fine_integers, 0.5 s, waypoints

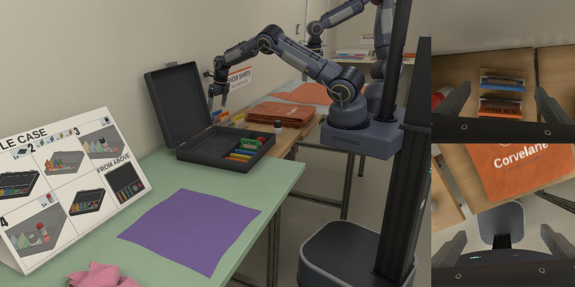R 349 -49 223, 0 0 -100, 0 -100 0, 110. L 678 281 92, 20 2 -98, 10 -99 0, 95. Base. Camera -459 1364 514, 68 -63 -37, -69 -72 -4
34868,-4945,22256,31403,6,-37,11000,67800,28082,9191,-31074,-1618,-3182,9470,0,0,0

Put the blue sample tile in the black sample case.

34871,-4927,22258,31398,5,-17,11000,67838,28143,6323,-31135,-1493,-3271,9470,18,1,0
